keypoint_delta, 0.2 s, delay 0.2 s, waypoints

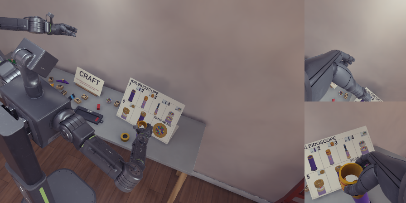R 104 1168 899, -37 57 73, 89 0 45, 51, tips 13 8 104, 18 72 105, 3 71 105, -10 65 102, -23 68 91. L -319 756 1181, 93 36 5, 15 -26 -95, 81, tips 13 10 103, 18 -89 104, 3 -89 105, -11 -90 102, -24 -88 86. Base. Camera 2128, 10 72 69, 99 -14 0

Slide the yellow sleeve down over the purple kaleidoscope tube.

R497495503517511500492510488t501518498i499488499m500495499r500500500l500501500 L500500499 B500501500
